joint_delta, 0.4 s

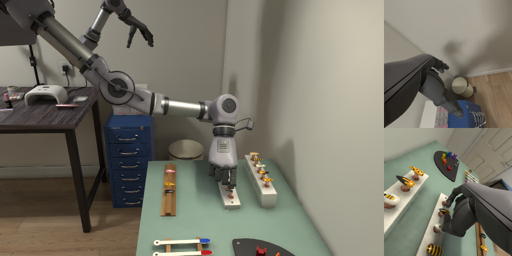R joints 34 24 42 -15 -89 108, 471 -604 839, 1 2 -100, -53 -85 -2, 8, tips 15 30 108, 22 62 110, 5 43 74, -11 40 66, -27 38 59. L joints 32 18 117 -161 111 -171, 523 215 1116, 0 0 -100, -100 0 0, 96, tips 15 12 123, 26 -105 124, 5 -106 125, -16 -106 122, -40 -102 103. Torso joints 592. Base. Camera 36 -1140 1331, 46 78 -42, 87 -50 2

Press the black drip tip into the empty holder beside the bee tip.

R488526570616458474499t500501500i500500500m500500500r500500500l500500500 B500500500
